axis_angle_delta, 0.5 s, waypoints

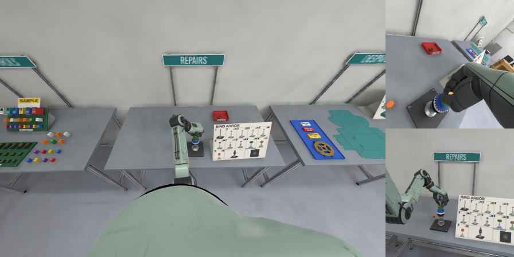R 626 -212 191, 2 0 -100, 11 -99 0, 5, tips 29 46 146, 30 63 147, 8 77 151, -13 52 68. Base. Head -18 51. Camera 106 -24 953, 60 -20 -78, -31 -95 0

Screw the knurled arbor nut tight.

position: -1.0 0.0 -0.1; rotation: -0.04 0.27 -0.96 4.4; gripper: 0.0; thumb: -0.7 1.5 -0.6; index: -0.1 -0.5 -0.2; middle: -0.1 -1.8 -0.7; ring: 0.0 -0.1 0.0
base: 0.0 0.0 0.0
